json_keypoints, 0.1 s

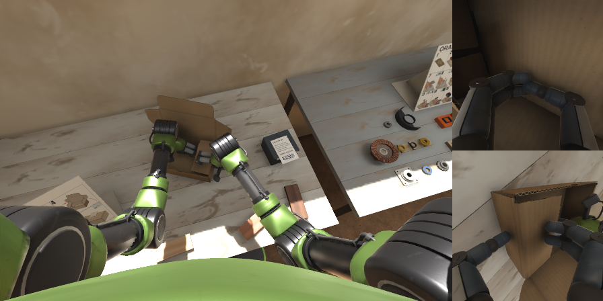R 442 86 67, 20 58 -79, 11 79 60, 49, tips 0 -34 130, 12 33 130, -12 32 131. L 514 161 4, -1 -53 -85, 22 82 -52, 0, tips 0 2 127, 12 -4 130, -12 -4 130. Base. Camera 91 0 902, 44 1 -90, 2 -100 0
{"right": {"points": [418.5, 16.3, 162.2, 438.3, 58.4, 46.4, 445.5, 112.7, 87.6], "thumb": [0.0, -33.6, 129.6], "index": [11.5, 32.5, 130.1], "middle": [-11.5, 31.7, 130.7]}, "left": {"points": [515.0, 225.2, 105.2, 515.8, 169.4, -1.5, 511.3, 153.0, 8.9], "thumb": [0.0, 2.0, 126.9], "index": [11.5, -4.5, 129.9], "middle": [-11.5, -3.6, 130.4]}, "base": [0.0, 0.0, 0.000]}

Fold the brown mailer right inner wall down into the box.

{"right": {"points": [410.7, 40.9, 161.7, 435.0, 57.8, 40.9, 442.4, 116.9, 68.5], "thumb": [0.0, -33.2, 129.5], "index": [11.5, 32.1, 130.9], "middle": [-11.5, 26.7, 130.7]}, "left": {"points": [514.8, 227.4, 94.3, 513.8, 168.1, -10.5, 509.4, 152.0, 0.6], "thumb": [0.0, 2.5, 127.3], "index": [11.5, -1.6, 129.0], "middle": [-11.5, -0.9, 129.2]}}
